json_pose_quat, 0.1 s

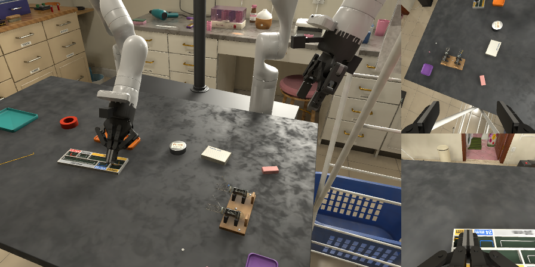R 623 58 43, 69 15 -71, 21 -98 0, 0. L 454 515 242, 30 -26 -92, -91 -37 -19, 85. Camera 1084 545 536, -75 -35 -56, -43 90 1
{"right": {"position": [0.623, 0.058, 0.043], "rotation": [0.040, -0.920, -0.097, -0.378], "gripper": 0.000}, "left": {"position": [0.454, 0.515, 0.242], "rotation": [0.023, 0.803, -0.561, 0.203], "gripper": 0.085}}

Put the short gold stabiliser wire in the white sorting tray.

{"right": {"position": [0.624, 0.058, 0.039], "rotation": [0.043, -0.918, -0.101, -0.382]}}
